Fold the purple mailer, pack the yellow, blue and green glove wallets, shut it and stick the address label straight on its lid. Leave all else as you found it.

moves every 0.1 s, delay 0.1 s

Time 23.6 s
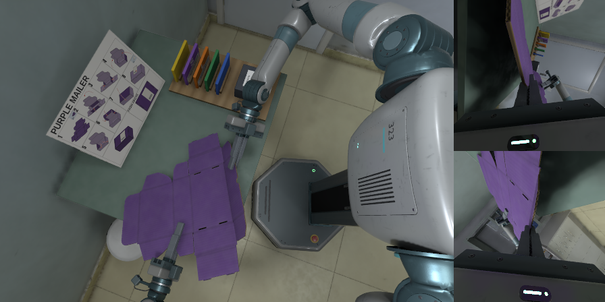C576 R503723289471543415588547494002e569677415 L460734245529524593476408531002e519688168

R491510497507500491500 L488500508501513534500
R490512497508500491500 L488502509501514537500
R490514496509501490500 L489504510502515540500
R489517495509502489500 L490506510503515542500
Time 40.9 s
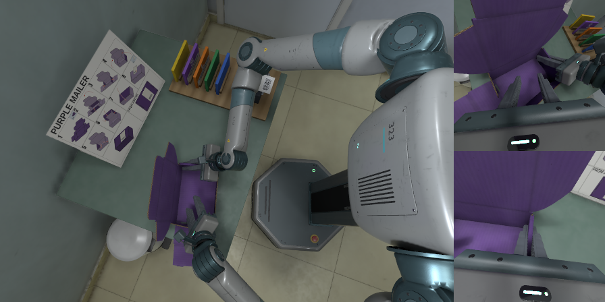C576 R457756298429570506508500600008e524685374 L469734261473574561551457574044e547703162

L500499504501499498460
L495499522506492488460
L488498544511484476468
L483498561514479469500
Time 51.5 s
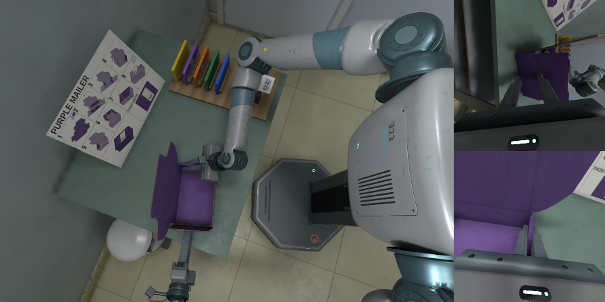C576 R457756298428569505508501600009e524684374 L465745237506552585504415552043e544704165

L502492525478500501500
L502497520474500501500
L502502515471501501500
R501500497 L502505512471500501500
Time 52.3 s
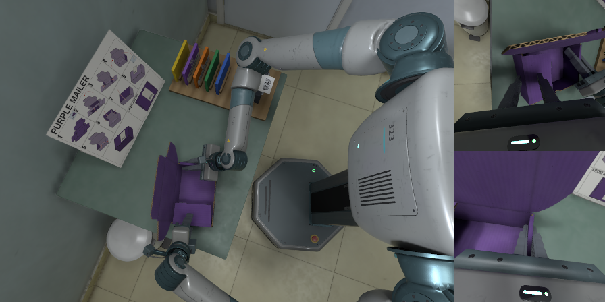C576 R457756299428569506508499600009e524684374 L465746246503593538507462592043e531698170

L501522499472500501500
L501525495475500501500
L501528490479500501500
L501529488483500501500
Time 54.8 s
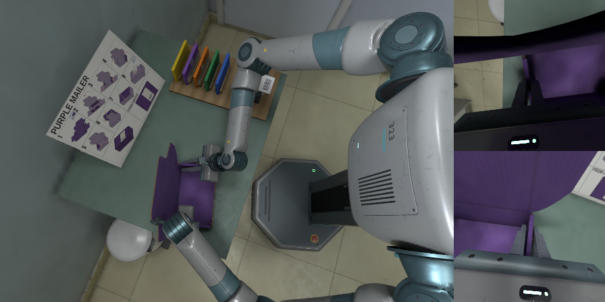C576 R457757298428569506508500600018e524684373 L465758242500600500507500600008e523698181

R534467498
R546455496
R549452493500500501500
R544455482500500504500
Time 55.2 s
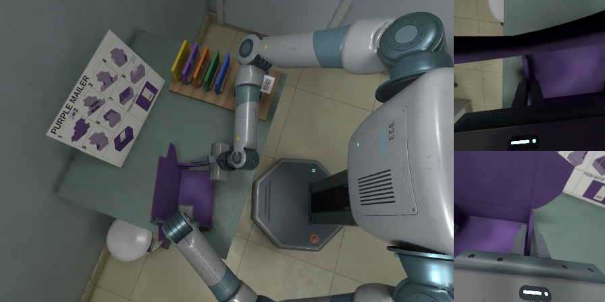C576 R469744297428569506508500600018e525684376 L465758243500600500507500600008e523698181

R537461469500500508500 L502502500
R528469452501500512500
R520476441501500514500
R511485434501500513500
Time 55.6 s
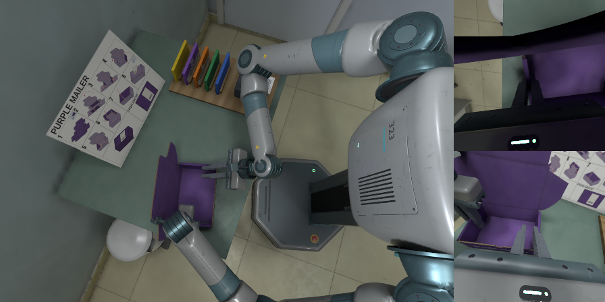C576 R479733283421561506508500600018e523689363 L465758243500600500508500600008e523698181

R505493430501500511500e493515425
R499498429501500509500
R497501428499500509500
R495504429495500509500
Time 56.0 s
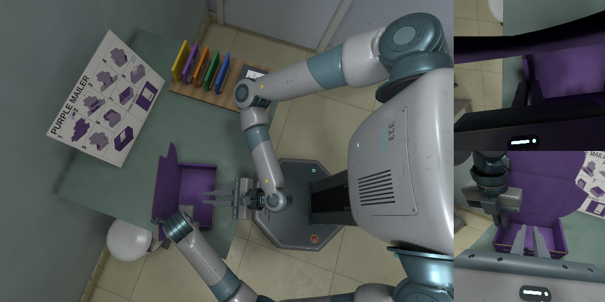C576 R479731260414551507508500600018e521694338 L465758243500600500508500600008e523698181

R495507432490500509500
R495513447489500507500
R496519464490500505500
R498523482493499503500
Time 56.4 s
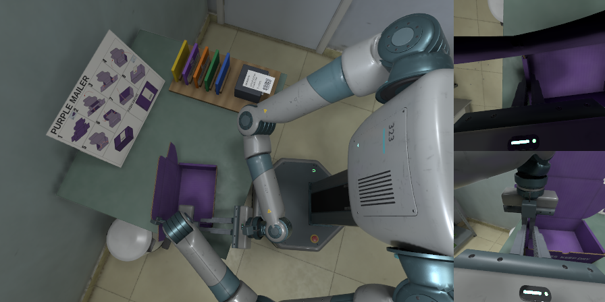C576 R476735240410543503509510599018e525697321 L465758243500600500508500600008e523698181

R499523493
R501516500
hold
R501505502
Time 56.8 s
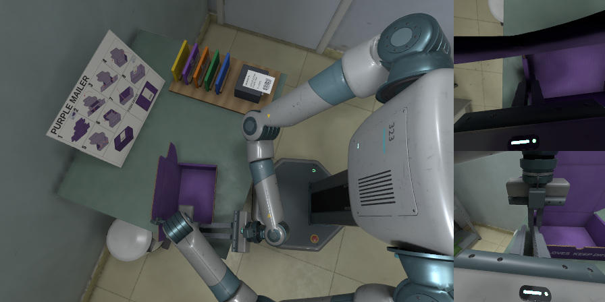C576 R476740238409541501507514599018e528699320 L465758243500600500508500600008e523698181

hold
hold
R500507502
R500510502
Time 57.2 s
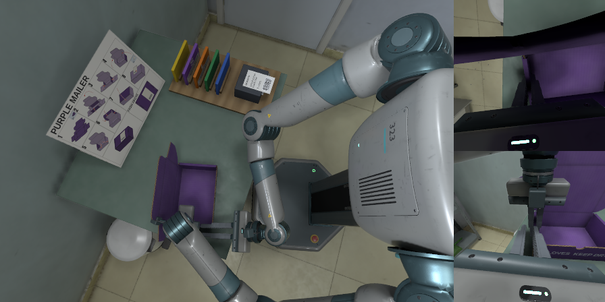C576 R476740238408540501507514599018e528699320 L465758242500600500508500600008e523698181

R500513502
R501516502
hold
hold
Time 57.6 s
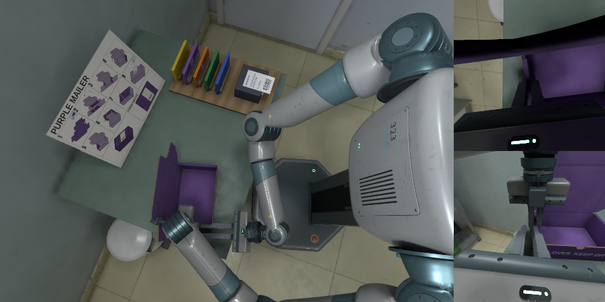C576 R476741237408538501507513599017e528699319 L465758242500600500508500600008e523698181

hold
hold
R500517504 L501502501500500500510
R500519504 L501502501500500501509
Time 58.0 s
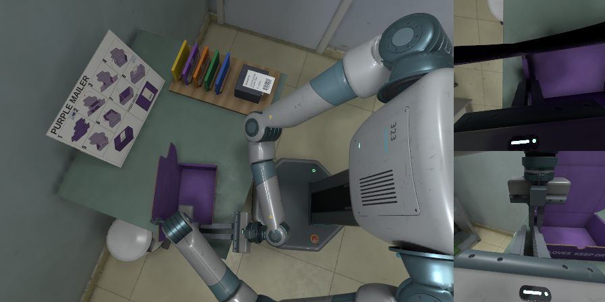C576 R476741237408538501507513599017e528700319 L465758242501600500508500600018e523698181

R500519504
hold
hold
hold
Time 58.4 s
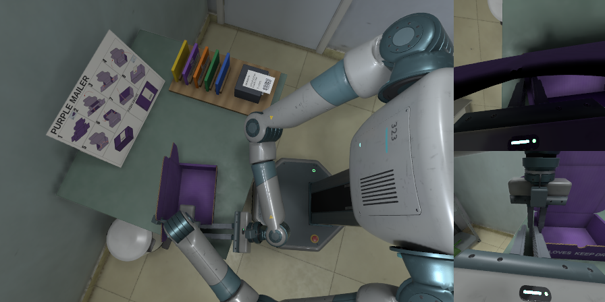C576 R476741237407537501507513599017e529700319 L466759243500600500508500600017e523698181

hold
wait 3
L498500500
L497500500
hold
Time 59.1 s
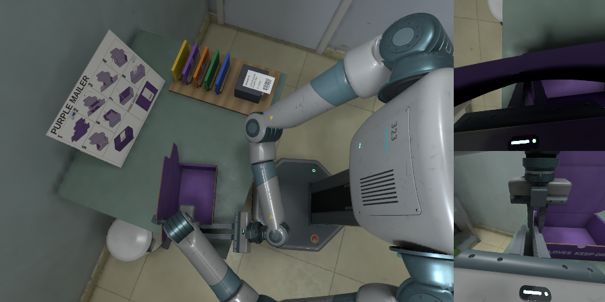C576 R476741237407537501507513599017e529700319 L465759243500600500508500600017e523698181

hold
hold
R501492511497502493500e492496513 L500477500500500500512
R502470521493504493500e486492523 L500454499501502500500
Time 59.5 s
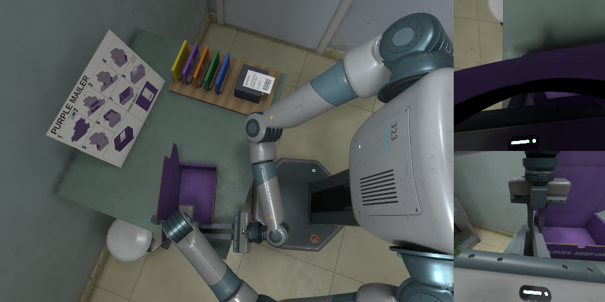C576 R476741238407538501507513599017e528700319 L465758243500600500508500600029e523698181

R500461544483510493500 L498439495503508502500e484476478
R498463565473516494500 L500440490505517504500e485468465
R498476584466522494500 L500448484508529507500e493466452
R496484592462525495500 L500456479511538509500
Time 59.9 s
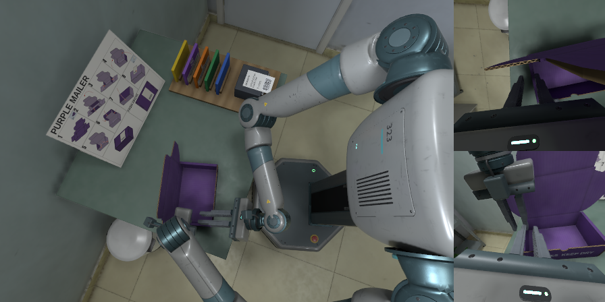C576 R476731255411546504523536590018e528700337 L463738240496600505524496597029e518689171

R495488595461526495500 L498462475513544510500
R493489595461527495500 L496464473514546510500
R493489595461526495500e540498585 L494464473514547511500
R494489595462526496500e542491583 L493465475514547511500
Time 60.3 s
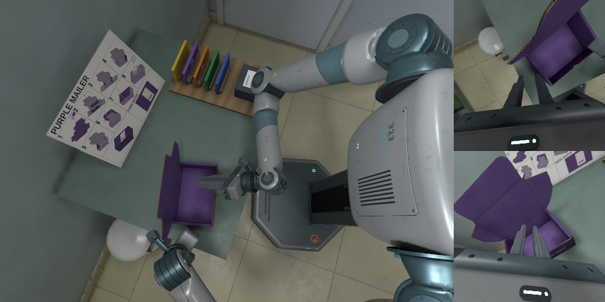C576 R475727287416554508549568555018e540702365 L462726231492597524570488570029e522679152

R494490595462526495500e543484582 L486468481514547512500
R493490594464525494500e543476579 L477473488514547512500
R489492593471522490500e533465575 L465478496514547512500
R484494592479518486500e521455569 L459483501513545511500
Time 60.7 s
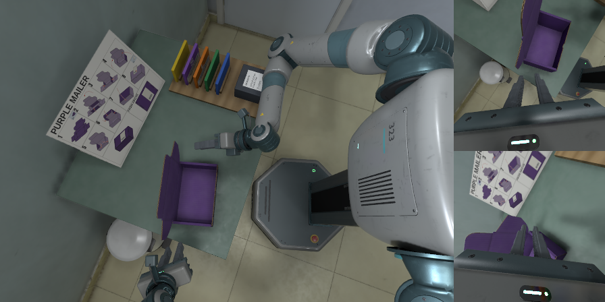C576 R473724318422562507563578507018e555695392 L455716226499590543597491521029e522671145

R479497591487514481500e508446561 L468489503509532508500
R476499590492511477500 L483494502505517505500
R476499589494508474500
R477499588495507473500
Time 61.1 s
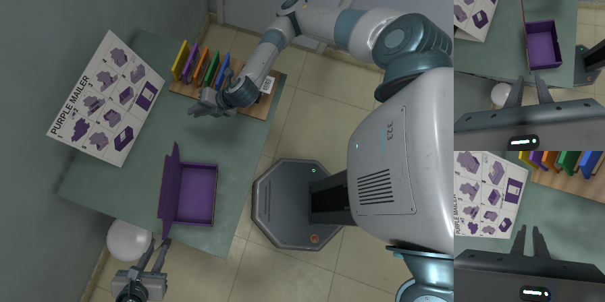C576 R466724349441580507579560487018e557676412 L446713227507586550600497493029e515669150

R476498588495507473500
R475499588495507473500
R475500586495507474500
R476500582495507475500
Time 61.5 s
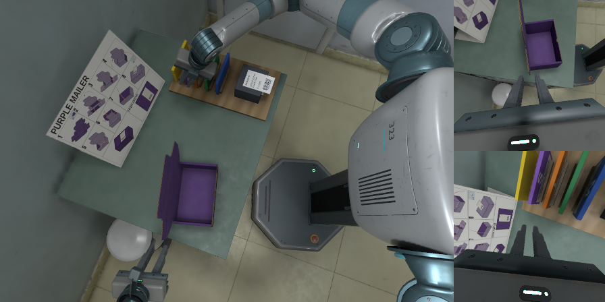C576 R458724380469595505592531477018e553662418 L447713226506587550600497493029e515669150

R479499574496506478500
R482499566497505480500
R484500559498505482500
R489500543499504487500
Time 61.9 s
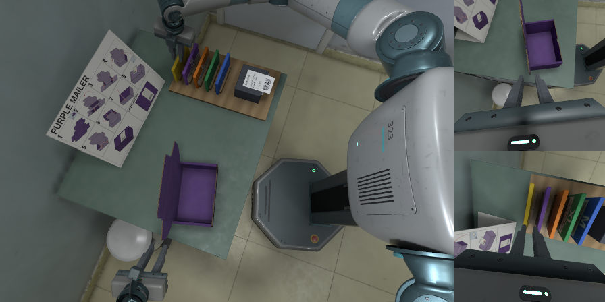C576 R451724404493600500595506470018e541656414 L447713227506587550600497493029e515669150

R495500523500502492500
hold
L502499500
hold
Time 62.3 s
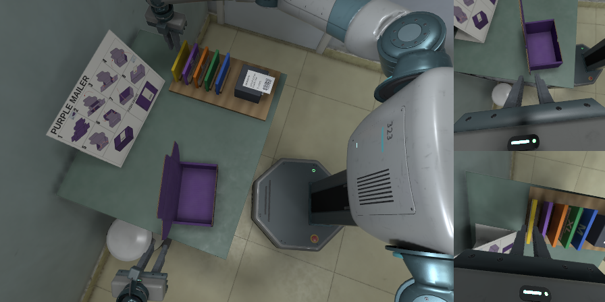C576 R450724410501600500595499468018e535654411 L447713227506587550600497493029e516669150

hold
hold
hold
R502499499
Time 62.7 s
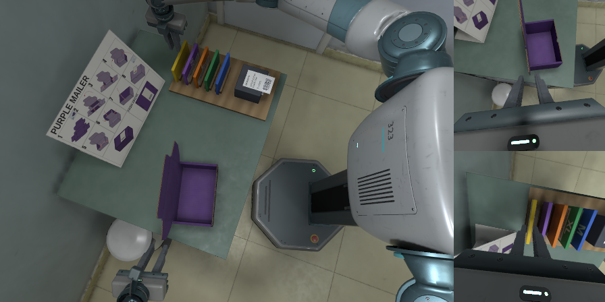C576 R450724410501600500595500468018e535655411 L447713227506587550600497493029e516669150

L502499499
R503498499
hold
hold
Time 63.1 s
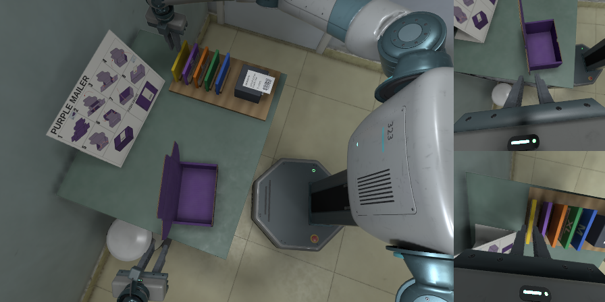C576 R450724410500600500595500468018e536655412 L447713227506587550600497493029e516669150

R501499499
hold
R501502499500500501516 L502502501
R503512499 L502510506500501501500
R504522499500501500500 L503518512
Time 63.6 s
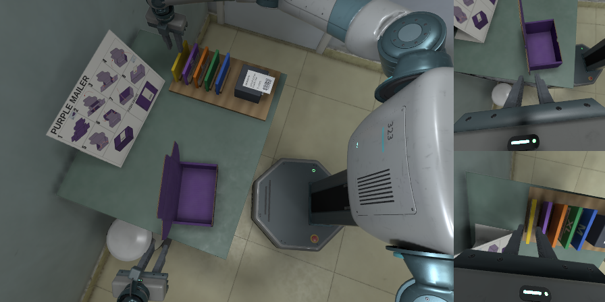C576 R450725410500600500595500468034e536655412 L447714227506587550600497493029e516669150

R505528500 L503524516500501502500
R503528499 L503525517500500502500
R503527500 L503525517500500502500
R501523499 L503523516
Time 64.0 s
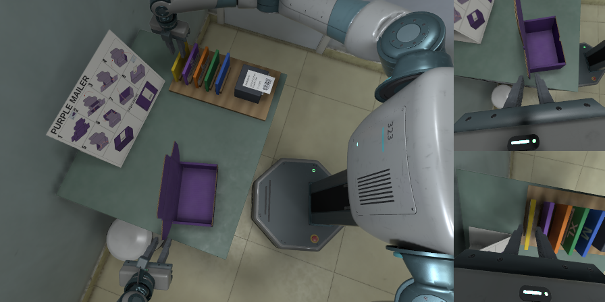C576 R451735410501600500594499467034e536659410 L448723233505587550600499492029e517674153

R502515500 L503515511
L502507504500500501500
R501501500
hold
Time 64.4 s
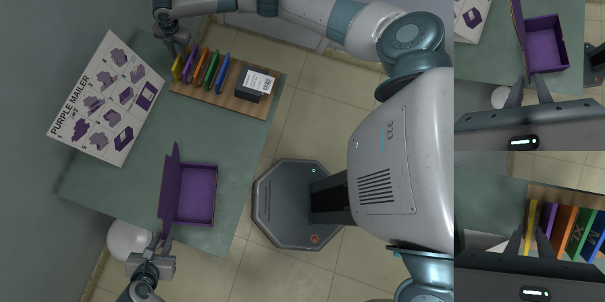C576 R451739410500600500594500467034e536661409 L448727235504587550600500492029e517676155

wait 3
L501499500
R502498500
hold
hold
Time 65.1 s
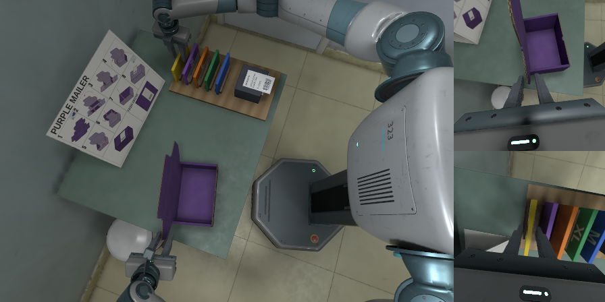C576 R451739410500600500594500467034e536661409 L449727235504587550600500492029e517676155

R501498499
hold
hold
R501498499500500500476 L501499499500500500471
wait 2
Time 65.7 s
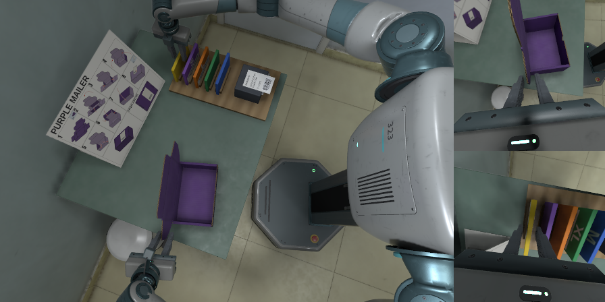C576 R451739410500600500594500467011e536661409 L449727235504587550600500492006e517676155

hold
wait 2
R501494499
R502478498
R504459493
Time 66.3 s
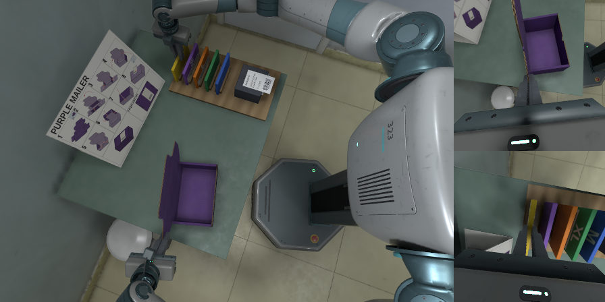C576 R451737410501600500594499467011e536660409 L448727235504587550600500492002e517676155

R508441481500500501500
R514437467500499501500
R520445450500497504500
R525460436501495506500
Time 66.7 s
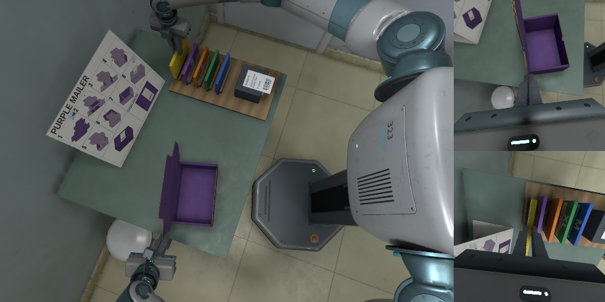C576 R454718401498600501595502468011e540655414 L449727235504587550600500492002e517676155

R530478423502493510500
R533490416502491512500e513512503
R535499411501490513500
R535501410501489513500
